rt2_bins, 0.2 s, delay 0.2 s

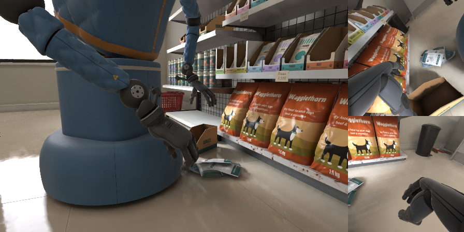R 384 -172 189, -11 42 -90, 99 -4 -14, 27, tips 17 25 124, 25 68 124, 6 68 125, -14 68 121. L 235 439 261, 2 8 -100, -94 33 1, 96, tips 17 24 116, 30 -117 117, 6 -118 118, -19 -118 114. Camera 615 -695 407, -43 89 -17, 90 43 -1

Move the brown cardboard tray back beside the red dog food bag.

0 128 128 128 128 128 128 186 128 128 128 128 128 128 128 128 128 128 128 128 128 128 128 128 128 128 0 128 128 128 128 128 128 128 128 128 128 128 128
